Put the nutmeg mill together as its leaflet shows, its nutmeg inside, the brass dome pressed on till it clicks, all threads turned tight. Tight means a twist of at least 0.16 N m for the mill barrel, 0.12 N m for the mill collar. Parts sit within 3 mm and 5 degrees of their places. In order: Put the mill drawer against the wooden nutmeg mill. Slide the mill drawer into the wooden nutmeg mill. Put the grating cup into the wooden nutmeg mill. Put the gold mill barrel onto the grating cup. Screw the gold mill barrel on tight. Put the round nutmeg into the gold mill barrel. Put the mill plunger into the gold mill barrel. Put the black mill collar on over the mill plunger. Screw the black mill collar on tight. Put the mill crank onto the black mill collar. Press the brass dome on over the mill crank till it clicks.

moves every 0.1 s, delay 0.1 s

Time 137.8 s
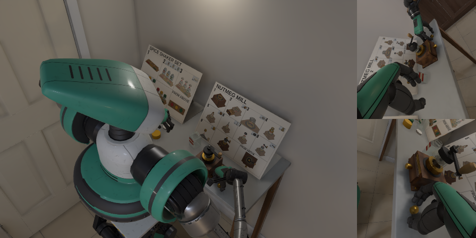C544 R548787440500600500473500596033t515523624i524570625m506571625r490540566l478539559e548727335 L487754495520595522410509542034t515477625i524429626m507428626r490460566l478461560e379676490

hold
Ri499502501
hold
R501501500
R501500500t500502500i500499500m500498500
Rt500504500i500496500m500495500
R501500501500500500500
Rt500504500i500495500m500495500
Rt500503500i500495500m500495500
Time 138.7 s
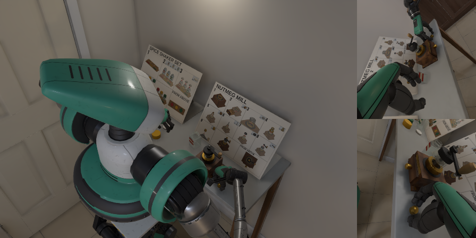C544 R548787440500600500473500596026t515526624i523567625m506567625r490540566l478539559e548727335 L487754495520595522410509542034t515477625i524429626m507428626r490460566l478461560e379676490

Rt500503500i500495500m500495500
Rt500503500i500495500m500495500
Rt500503500i500495500m500495500
Rt500503500i500495500m500495500
Rt499499500i500494500m501500500
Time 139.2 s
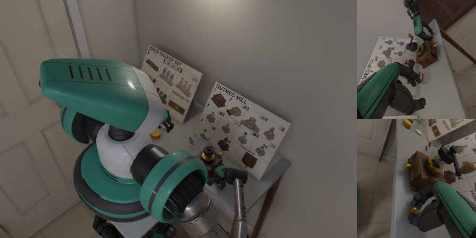C544 R548787440500600500473500596017t515529624i524561625m506561625r490540566l478539559e548727335 L487754495520595522410509542034t515477625i524429626m507428626r490460566l478461560e379676490

Rt500503499i500498499m500499499
Rt500509498i499497499m500496498r500500499l501500499
Rt502515496i499496498m499494497r500500497l501500497
Rt501511497i499496498m500495498
Ri499495498m500495498r500500497
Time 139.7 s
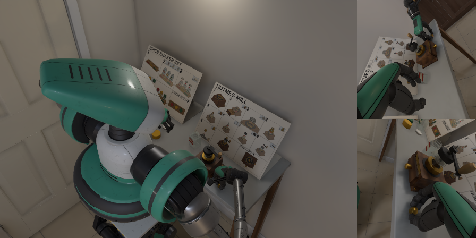C544 R548787440500600500473500596014t515530624i524558626m506559625r490540565l479539559e548727335 L487754495520595522410509542034t515477625i524429626m507428626r490460566l478461560e379676490

Rr500500497l501501497
R500499500
R500493500t501510498m499494498r500500497
R500488500r500500497l500500498
R500490500t501511497l500500498
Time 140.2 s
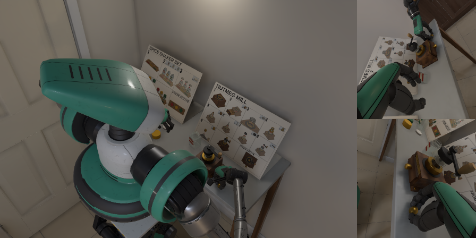C544 R548787440500600500473500596013t515531624i524558625m507559625r490540561l479540554e548726335 L487754495520595522410509542034t515477625i524429626m507428626r490460566l478461560e379676490

Rr500501497l500500498
Ri499494498l500501498
Rt501512497
R500498500m500494497r499501499
R499490499l500501500
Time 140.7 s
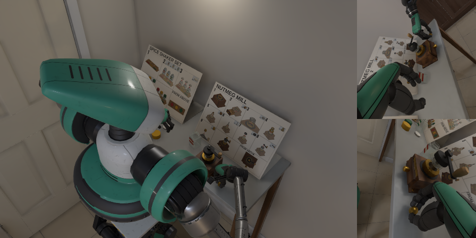C544 R548784440500600500473500596012t515531624i524558625m506558625r491541557l479541551e549726334 L487754495520595522410509542034t515477625i524429626m507428626r490460566l478461560e379676490

R496478497r499502499
R489463496
R482452497
R479445502t501513496m500493497
R480443507t501514496i498493498
